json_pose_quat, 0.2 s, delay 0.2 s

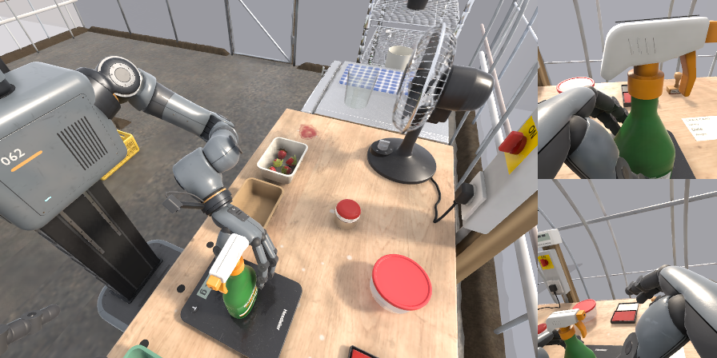R 472 -229 1164, 25 75 -61, 97 -16 20, 96, tips 17 -13 122, 29 106 124, 6 107 125, -18 107 121. L 558 -28 984, 22 -57 -79, -97 -20 -12, 63, tips 17 -5 123, 27 -84 125, 6 -85 125, -16 -83 121. Camera 699 -190 1484, -29 61 -74, 91 41 -2
{"right": {"position": [0.472, -0.229, 1.164], "rotation": [0.211, -0.655, -0.614, -0.388], "gripper": 0.096, "thumb": [0.017, -0.013, 0.122], "index": [0.029, 0.106, 0.124], "middle": [0.006, 0.107, 0.125], "ring": [-0.018, 0.107, 0.121]}, "left": {"position": [0.558, -0.028, 0.984], "rotation": [0.152, 0.723, -0.612, 0.282], "gripper": 0.063, "thumb": [0.017, -0.005, 0.123], "index": [0.027, -0.084, 0.125], "middle": [0.006, -0.085, 0.125], "ring": [-0.016, -0.083, 0.121]}}

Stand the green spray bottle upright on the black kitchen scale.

{"left": {"position": [0.547, 0.028, 1.031], "gripper": 0.096, "thumb": [0.017, 0.012, 0.122], "index": [0.028, -0.102, 0.125], "middle": [0.006, -0.108, 0.125], "ring": [-0.018, -0.107, 0.121]}}
